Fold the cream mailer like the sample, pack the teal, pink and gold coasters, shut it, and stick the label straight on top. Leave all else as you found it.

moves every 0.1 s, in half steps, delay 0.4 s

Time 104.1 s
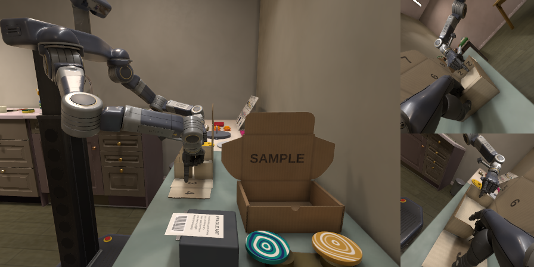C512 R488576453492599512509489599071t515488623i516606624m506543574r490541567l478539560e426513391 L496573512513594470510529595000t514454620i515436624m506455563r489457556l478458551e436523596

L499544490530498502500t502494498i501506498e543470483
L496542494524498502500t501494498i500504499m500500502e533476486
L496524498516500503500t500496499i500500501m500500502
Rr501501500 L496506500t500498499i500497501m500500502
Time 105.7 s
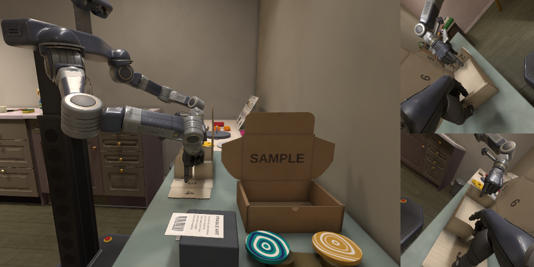C512 R488576453492599512508489599071t515488623i516606624m506543574r490540566l479539560e426513390 L496570510514599499507500600007t514468623i516435625m507456563r490457558l478459553e447508597

Rl500499500 Lt500501500m500500502r500501503
Lm500500502r500500502l501500501
Rm500500502 Lm500500502l501500501
Lm500500502
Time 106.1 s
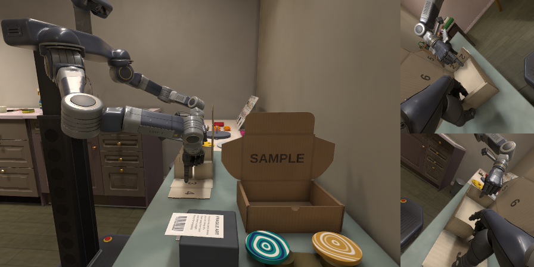C512 R488576453492599512508489599071t515488623i516606624m506543574r490540566l479539560e426513390 L496570510514599499507500600014t515473624i515433625m507457570r490460563l478460557e447508597

Lm499500502l500501501
Lm499500502l500501501
Rr501500502
Rm501500502
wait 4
Rr499501501
hold
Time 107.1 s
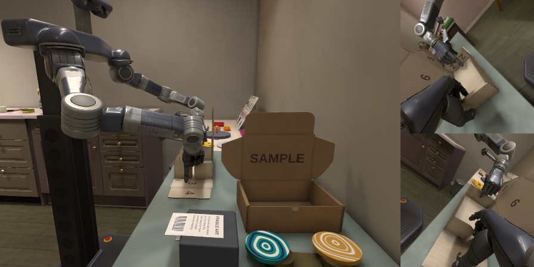C512 R488576453492599512508489599071t515488623i516606624m507543574r490540566l479539560e426513390 L496570510514599499507500600014t515474624i515433625m506457574r490460566l478461560e447508597

Rm499500502
hold
hold
Rm500501502
Rr500500501
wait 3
Rm500500502
hold
Rr500499502
hold
hold
Rm500499502
Rr501500501
Lt500495500i500505500
R498508498 L498500496
Rr500501501 Li500506500
R498508498 L496498496t500496500i500506500
Lt500496500i501506500
